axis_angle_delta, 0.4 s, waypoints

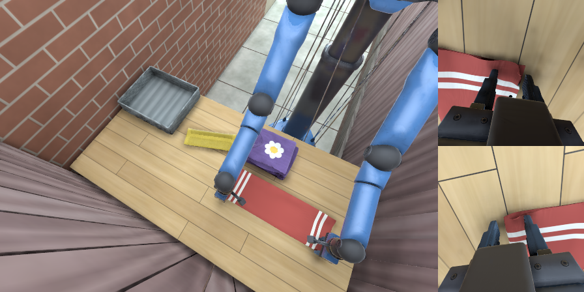R 664 -190 24, 0 0 -100, -100 1 0, 45. L 660 261 25, 0 0 -100, 100 0 0, 44. Base. Camera 827 -95 977, -35 -23 -91, -50 87 -3

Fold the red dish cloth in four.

right position: 0.0 0.0 0.2; rotation: 0.23 0.97 -0.01 0.1
left position: 0.0 0.0 0.3; rotation: 0.03 -1.00 -0.03 0.1; gripper: 4.5
base: 0.0 0.0 0.0
